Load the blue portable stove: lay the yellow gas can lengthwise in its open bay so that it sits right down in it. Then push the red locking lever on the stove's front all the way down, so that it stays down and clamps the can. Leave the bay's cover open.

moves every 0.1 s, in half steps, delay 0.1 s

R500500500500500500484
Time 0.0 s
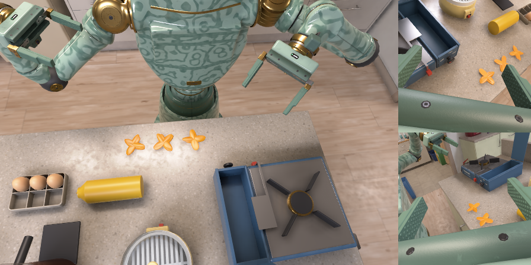C563 R433609360594515470470499405110e388673385 L549626335446554436423498563110e634638391

R500512485501496506500
R502530458502492514500
R502546435502490522500
R501556423503488526500 L500498502
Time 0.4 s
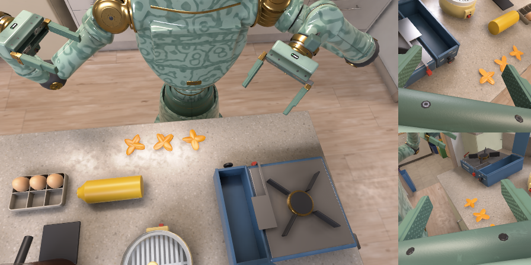C563 R433613354594521474474498404094e387672386 L549626335446554436423498563110e634638391

R501560417503486528500 L500498502
R501562415503486528500e470446497
R501562413502486531500e472436487
R501560413502486531500e475428475
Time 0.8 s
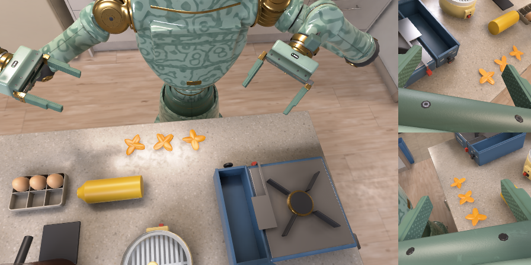C563 R433626336590540485485496401094e380663388 L549626335446554436423498563110e634638391

R501560413502486531500e486430462
R499562414501486529500e503440446
R499560414501486529500e520456433
R497558414502486531500e534466423
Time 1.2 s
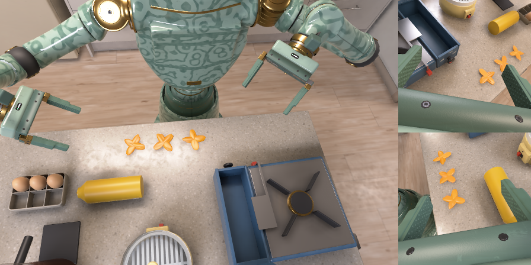C563 R433639317581559496498496400094e378649380 L549626335446554436423498563110e634638391

R499554416501488529500
R500552419501488529500
R498546428500488525500
R497538439501490520500
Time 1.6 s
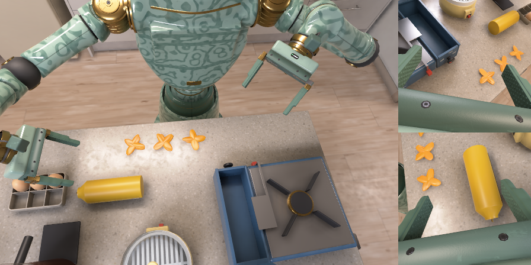C563 R433651300568573505508499400094e386642364 L549626335446554436423498563110e634638391

R498524459500494515500
R499508482
hold
hold
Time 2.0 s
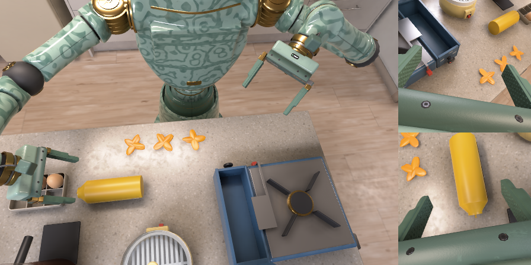C563 R432655293562578508512500401094e392638356 L549626335446554436423498563110e634638391

hold
R500498502500500502500
R502506501
R515528500500502498500
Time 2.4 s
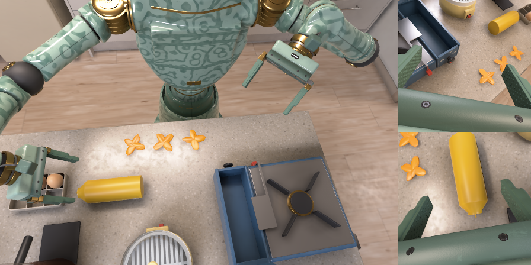C563 R432655293561579508512500401094e392638356 L549626335446554436423498563110e634638391

R525554500500502494500
R531574500500500494500
R533580500500500494500
R529574501e514552507
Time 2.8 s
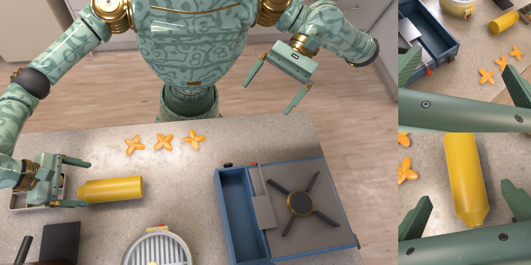C563 R437668293564577507512500401094e393645357 L549626335446554436423498563110e634638391

R521566503
R516552504
R511538503
R504520501
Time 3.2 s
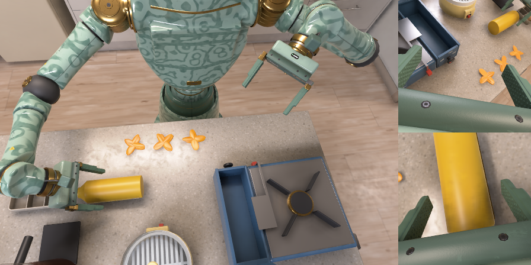C563 R442681293565576507511500401094e396654358 L549626335446554436423498563110e634638391

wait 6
R500498502
hold
hold
R500498500500500500460
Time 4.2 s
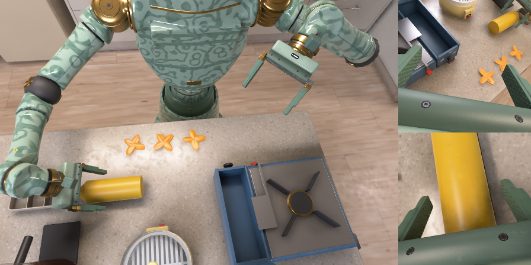C563 R442683293565576507511500401094e396655359 L549626335446554436423498563110e634638391

R500498500500500500460
R500498500500500500460
R500500502500500500460
R500500502500500500490
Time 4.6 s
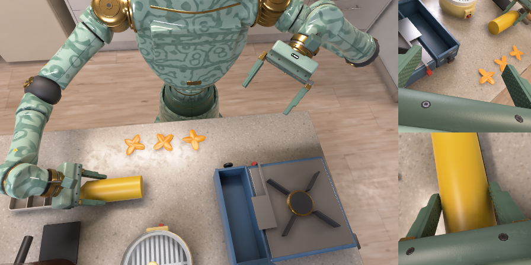C563 R442683293565576507511500401064e396655359 L549626335446554436423498563110e634638391

R503486503500502500490
R509464504500504500490
R518438508500508500500
R525420510502514500500
R539414515502520500500
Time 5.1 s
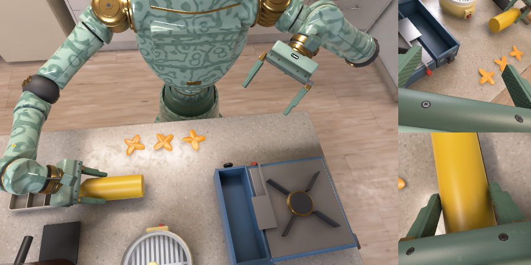C563 R444676293564576505508500400064e395653359 L549626335446554436423498563110e634638391

R554414519502526500500
R564426525502532500500e513512493
R569442526502536501500
R570454525502538501500
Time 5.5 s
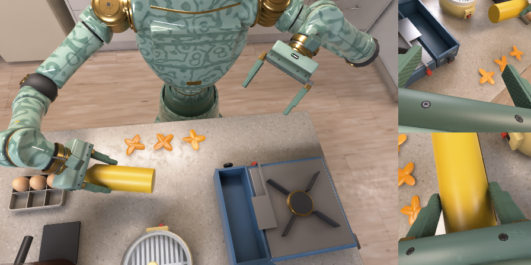C563 R455659297563577494489502401064e395653358 L549626335446554436423498563110e634638391

R570460525502536501500
R571462527502536500500
R571464529502538500500
R571466527502538501500
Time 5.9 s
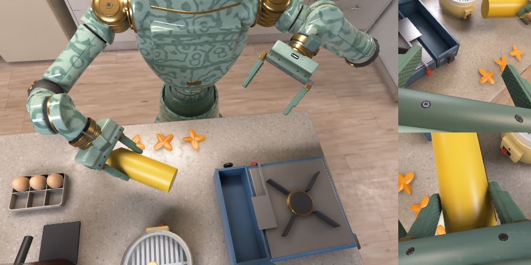C563 R470651302557579479462503408064e401654354 L549626335446554436423498563110e634638391

R572466525502536501500
R575470520502536501500e545460459
R577476518502536500500e546446461
R580484513502536500500e550438462
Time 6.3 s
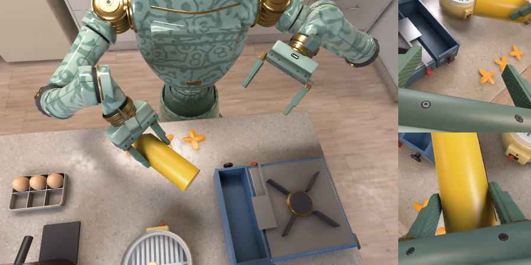C563 R486645307547581465437503422064e410649346 L549626335446554436423498563110e634638391

R585490509502536501500e560430462
R587496502502536501500e574424465
R589498500502536501500e579424471
R589500500502536501500e590420479
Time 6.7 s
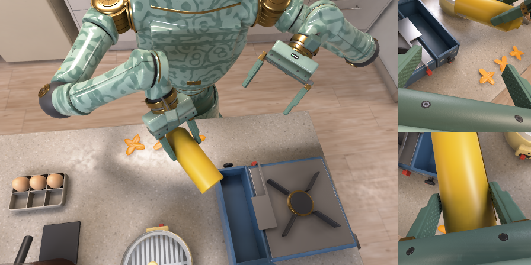C563 R504644309534583456418503443064e423634338 L549626335446554436423498563110e634638391

R589498500502536501500e596420488
R584500499502534501500e598428498
R579500501502532501500e599438506
R568498501500528502500e590450512
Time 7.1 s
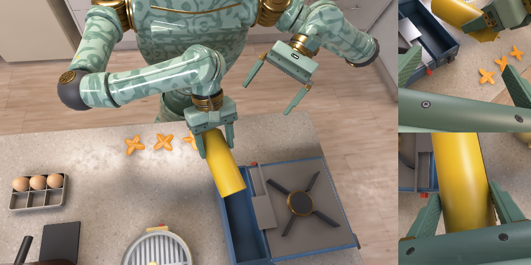C563 R523644308519585451406502467064e443618335 L550626335446554436423498563110e634638391

R558498502500524500500e581458517
R537498501500516500500e551472514
R515498500
hold
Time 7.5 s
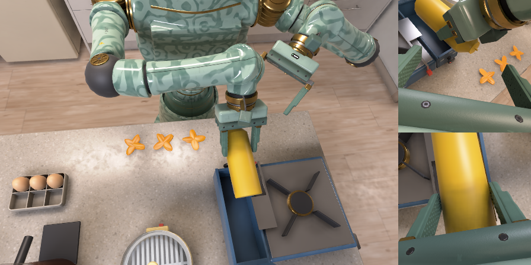C563 R535645308508585449401500484064e460609338 L550626335446554436423498563110e634638391

hold
R500498500500502500500
R499506496509502502500e504498501
R496516493517500504500e509494502
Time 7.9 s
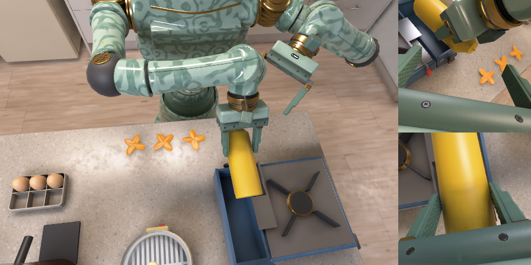C563 R535645308508586449401500485064e460609338 L549626335446554436423498563110e634638391

R495522489524500504500e511500501
R495524487528502503500
R495526487530502505500
R494528485528500505500
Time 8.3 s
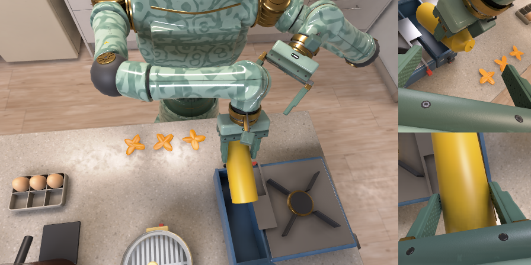C563 R535650305505593465401500486064e462610338 L549626335446554436423498563110e634638391

R497536480522500505500
R499544480516502504500
R501546481509502502500
R502542483
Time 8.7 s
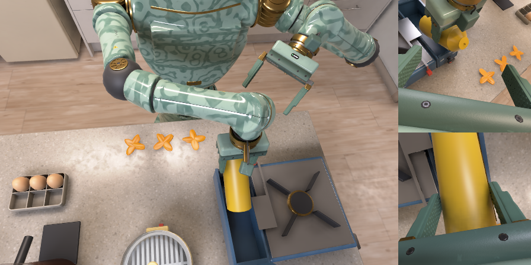C563 R534658301502599483401499486064e468614339 L549626335446554436423498563110e634638391

R500536485
R501524489
R501510496
hold
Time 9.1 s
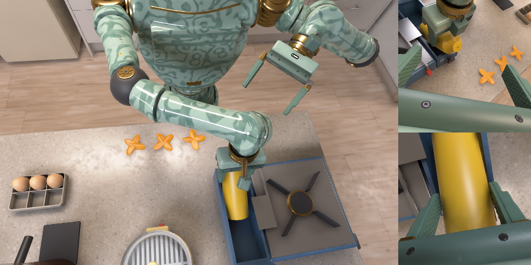C563 R534667298502599484401500487064e469619339 L549626335446554436423498563110e634638391

hold
R499500502500500500510
hold
hold
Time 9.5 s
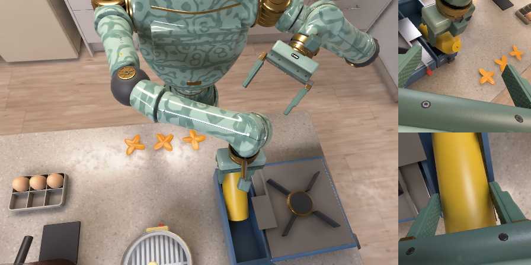C563 R535667298502599484401500487074e469619339 L550626335446554436423498563110e634638391

hold
R499494511
R496484532498500500500
R493476547498500499500
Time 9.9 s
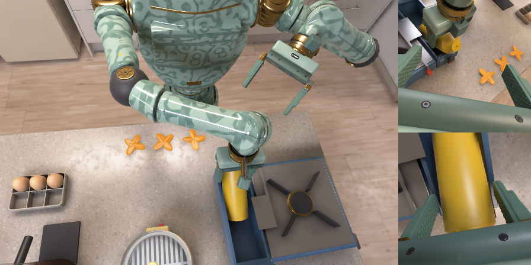C563 R534666299502599484401500486074e469619338 L550626335446554436423498563110e634638391

R491472554498500499500
R493474551498500499500
R493478545498500500500
R496484532498500500500
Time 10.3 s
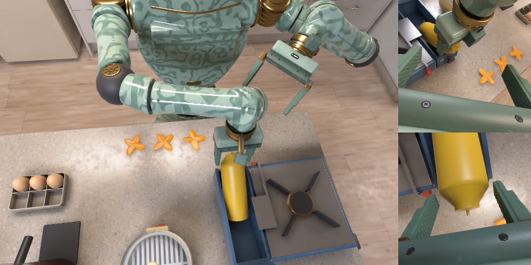C563 R533661310503598481401500486074e463616337 L549626335446554436423498564110e634638391

R498492517
hold
hold
R500500500500500500460
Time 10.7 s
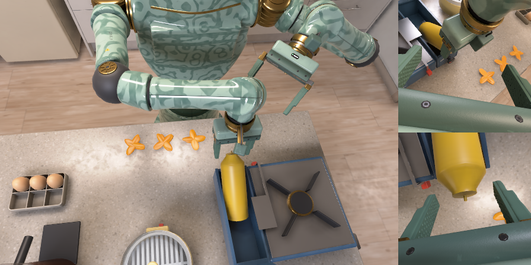C563 R532660313502598481401500486074e461614337 L549626335446554436423498563110e634638391

R500498500500500500460
R500498500500500500460
R499498502500500500476
hold
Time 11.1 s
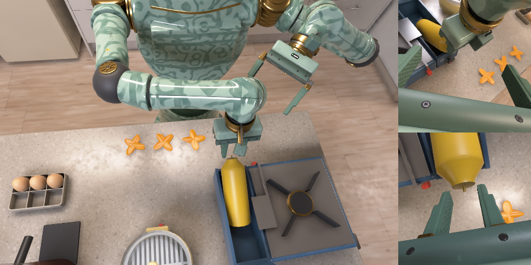C563 R533660313502598481401500486032e461614337 L549626335446554436423498563110e634638391

R500500500
R500500500
hold
hold
R501502496489500499523 L511524493505492497460
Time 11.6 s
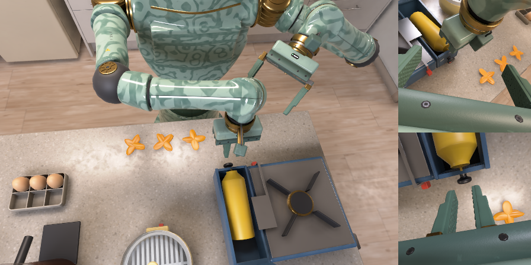C563 R533660313502598481401500486021e461614337 L550626335446554436423498563110e634638391

R503506487478500495500 L525548483511482495460
R504510483470500495500 L533564477515476492460
R503512481466500494500 L537570476515474492460
R505512480466498494500 L539574476516474490460
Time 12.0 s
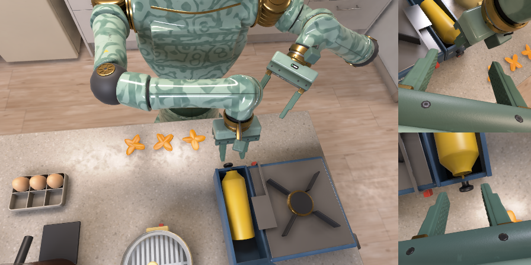C563 R533661310504594468401500486044e460615337 L554635332455560434416497555070e635639393

R505510480464498495500e490490501 L541576475516472490460
R503510481464500495500e495476503 L541576475516472490500
R502510483467500494500e499476504 L540572477516472492500
R503514487472498495500e501482504 L534566479515476492500
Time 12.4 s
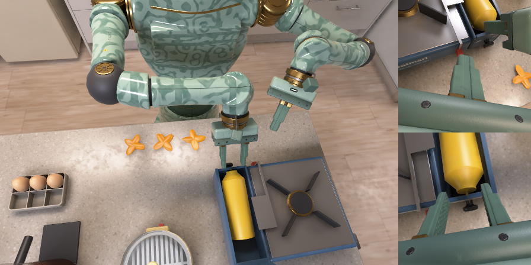C563 R534664306508582444401500486044e458614337 L563651327472571435407497537000e635643394

R502518491476498496500e507486504 L530558482513478493500
R501524496483500498500e514488505 L525548485511482493500
R501526498489500499500e514490505 L522538488509486494500
R500516500e507494502 L513522495505492497500
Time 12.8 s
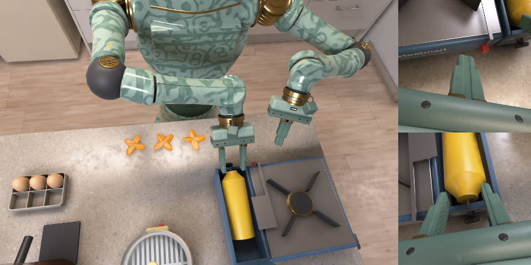C563 R534668303510571430401500486044e459611338 L569664322486578439402499521000e634646393

hold
hold
hold
R500500500
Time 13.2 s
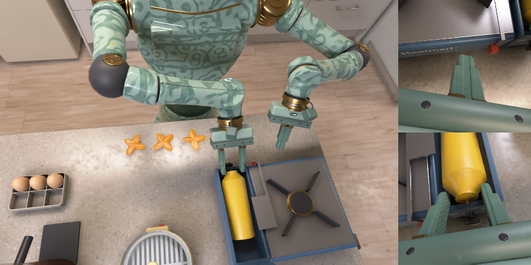C563 R534670303511569429401500485044e460610338 L571667322490580441401500517000e633647392

hold
L498498500
hold
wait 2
R500498502500500500481
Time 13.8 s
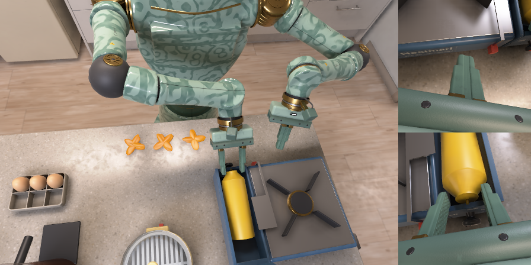C563 R534670303510570429401500485044e460610338 L571667321490580441401500517000e633647392

hold
hold
hold
R498500500
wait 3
R500498485e507496502
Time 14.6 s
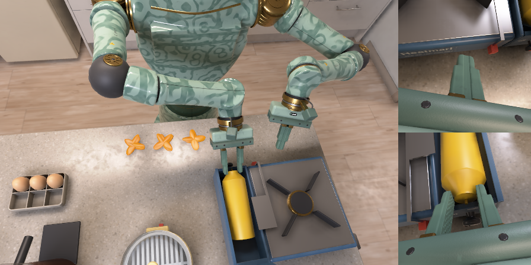C563 R534671303511570429401500485031e460610338 L571667321490580441401500517000e633647392

R503502470498500500500e510486506
R505508464491500498500e512490505
R506518466487500499500e516498504
R504524468489500499500e517508502
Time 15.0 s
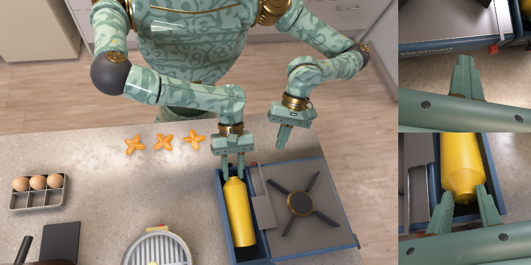C563 R535672298511568427401500486031e462609339 L571667321490580440401500517000e633647392

R503528472491500498500e514520498
R503528481494500500500e512526497
R503522489
R500512494
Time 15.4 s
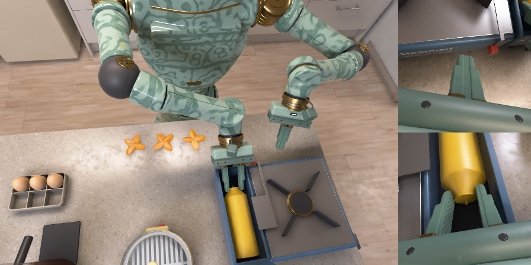C563 R536678292511563423401500486031e465612338 L571667321490580441401500517000e633647392

hold
hold
hold
R500500500500500500500
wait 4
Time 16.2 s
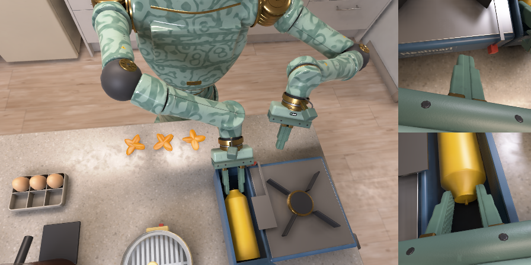C563 R536679291511562422401500486031e466614338 L571667321490580441401500517000e633647392

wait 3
R500500500500500500510
R500500500500500500506
hold
hold
R499494504502500500500
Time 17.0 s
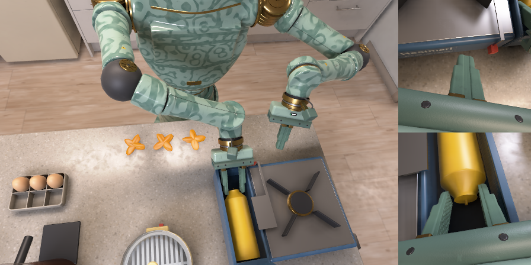C563 R536679291511562422401500486037e466614338 L571667321490580441402500517000e633647392

R497482511513500501500
R496468516523500502500
R495456520530500505500
R488448524531500507500 L498502500
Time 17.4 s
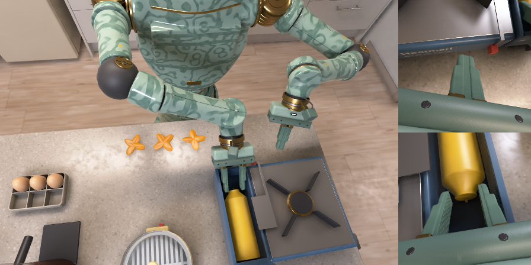C563 R536676293511569428401500486037e464611338 L571667321490580441402500517000e633647392

R465448525528498505500 L488522495500498500500
R438454524521494503500 L479542489
R415468516511492501500 L471556483502498500500
R411486508502492500500 L470556481
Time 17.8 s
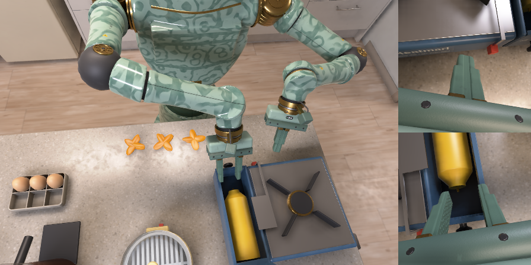C563 R529665298510582443401500483037e454603339 L569672320490580441401500516000e631650391

R433520503500494500500 L473548482
R462546497 L475536484
R490550494 L474518488
R505538495 L471504493
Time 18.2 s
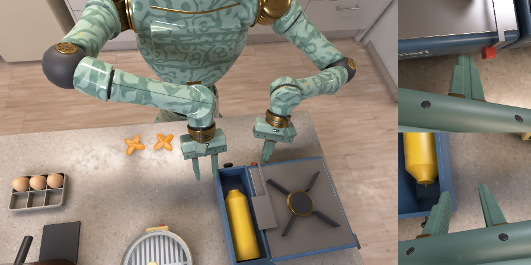C563 R515668298513582445402501479037e439604338 L563682316491580441401500516000e626657387

R506520499 L468498498
L468498498
L466498496
L466498496
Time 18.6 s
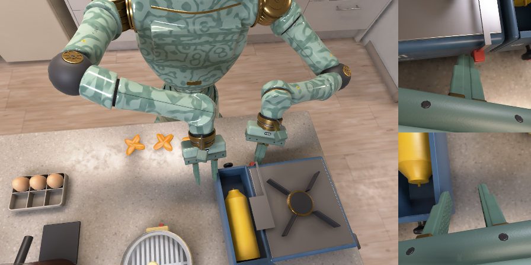C563 R516673298512582445402500479037e441608337 L557683314491580441401500515000e622658382

L468498498
L473498499
L482498501
R497494503 L495496503
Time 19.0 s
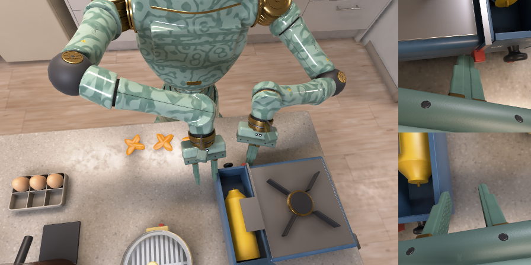C563 R516673298512582445402500479037e441608337 L550683313491580441401500516000e617659377

R483476506 L514490513
R468456512 L526482522
R461438518 L531468525
R464438520 L529456524
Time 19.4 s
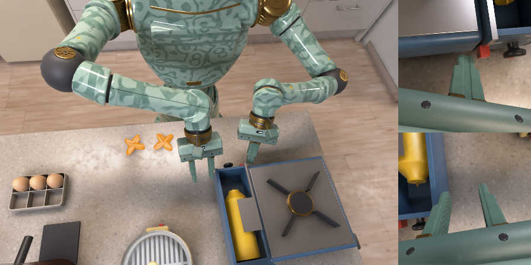C563 R512669299512582445402500479037e437604338 L552681316490580441401500516000e619658379

R479462514 L528450522
R493488506 L526454520
L518472512
hold
